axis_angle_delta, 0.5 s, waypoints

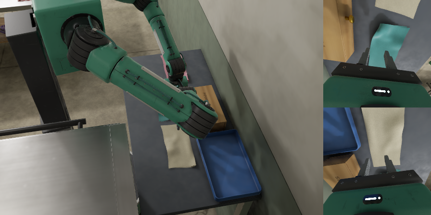R 438 -248 937, 0 -1 -100, -99 15 0, 44. L 469 -64 938, 2 1 -100, -99 16 -2, 44. Base. Camera 25 -1081 2126, 23 62 -75, 94 -35 0

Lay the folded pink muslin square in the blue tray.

right position: 4.0 19.7 0.6; rotation: 0.16 0.03 0.99 2.4
left position: 3.4 19.8 0.6; rotation: 0.08 0.28 0.96 2.4
base: 0.0 0.0 0.0
